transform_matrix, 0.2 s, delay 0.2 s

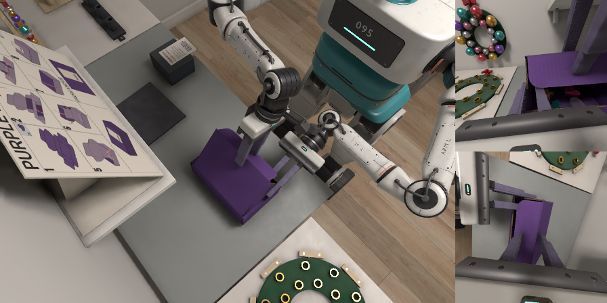R 523 9 974, 32 1 -95, 95 5 32, 47. L 528 101 903, 96 6 -28, 8 -100 4, 20. Base. Camera 786 244 1767, -26 -32 -91, -76 64 0
right matrix: -0.046 0.947 0.317 0.523 0.999 0.045 0.009 0.009 -0.006 0.317 -0.948 0.974; gripper: 0.047
left matrix: 0.274 0.075 0.959 0.528 0.059 -0.996 0.061 0.101 0.960 0.039 -0.278 0.903; gripper: 0.020
base: 0.000 0.000 0.000

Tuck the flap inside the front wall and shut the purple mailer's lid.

right matrix: -0.043 0.946 0.320 0.525 0.999 0.042 0.010 0.009 -0.004 0.320 -0.947 0.972
left matrix: 0.543 0.028 0.839 0.474 0.040 -0.999 0.007 0.120 0.838 0.030 -0.544 0.922; gripper: 0.017
